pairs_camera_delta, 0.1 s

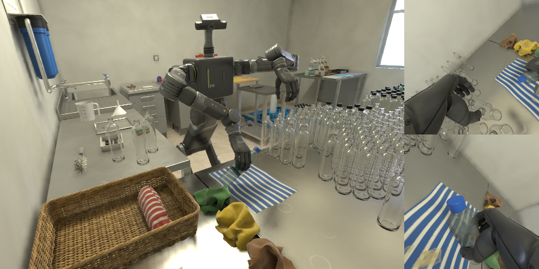R 179 140 985, -5 95 32, 41 31 -86, 51, tips 16 10 124, 21 77 125, 4 77 126, -12 70 121, -27 72 109. L 384 -175 1021, 4 92 38, -37 -34 86, 46, tips 15 -16 125, 21 -77 125, 4 -78 126, -13 -78 122, -28 -80 109. Base. Camera 604, -4 -92 -38

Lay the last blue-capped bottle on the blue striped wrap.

R: position x=+12 y=+1 z=+8 rotation rx=-1.8 ry=-5.8 rz=+2.4 grip=-15 thumb thumb_x=+0 thumb_y=+33 thumb_z=-7 index index_x=-1 index_y=-17 index_z=-3 middle middle_x=+1 middle_y=-13 middle_z=-3 ring ring_x=+1 ring_y=-3 ring_z=-1 little little_x=+0 little_y=+0 little_z=+0 | L: position x=+0 y=+0 z=+0 grip=+1 thumb thumb_x=+0 thumb_y=+0 thumb_z=+0 index index_x=+0 index_y=+0 index_z=+0 middle middle_x=+0 middle_y=+0 middle_z=+0 ring ring_x=+0 ring_y=+0 ring_z=+0 little little_x=+0 little_y=+0 little_z=+0 | base forward=+0 left=+0 turn_left=+0.0
